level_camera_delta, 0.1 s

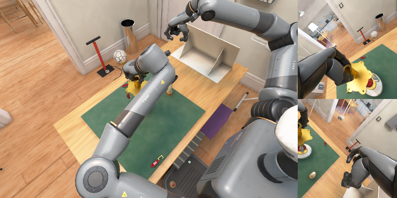R 122 422 603, 11 99 -5, -81 12 57, 16, tips 17 23 107, 26 69 109, 6 44 74, -13 40 66. L -73 491 422, -3 100 2, 78 4 -63, 22, tips 16 -23 124, 25 -63 126, 6 -61 125, -14 -43 56. Camera 762, -3 84 54, 100 3 0

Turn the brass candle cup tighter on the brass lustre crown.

R501499498500500500501t500500500i500500499m500500500r500500500 L485492494501511501485t504469489i498519493m500514493r500500500
